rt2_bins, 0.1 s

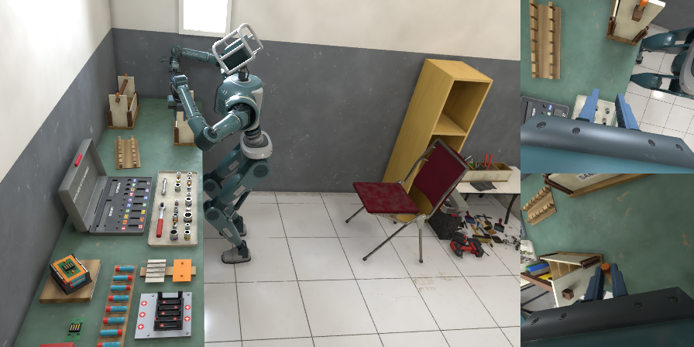R 406 -434 189, 12 48 -87, 20 -87 -45, 14. L 341 205 274, 1 -26 -97, -100 -3 0, 30. Base. Camera 303 1942 1143, -18 -81 -56, -98 15 11

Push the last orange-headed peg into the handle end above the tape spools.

0 124 133 134 131 120 138 255 128 128 128 128 128 128 184 128 128 128
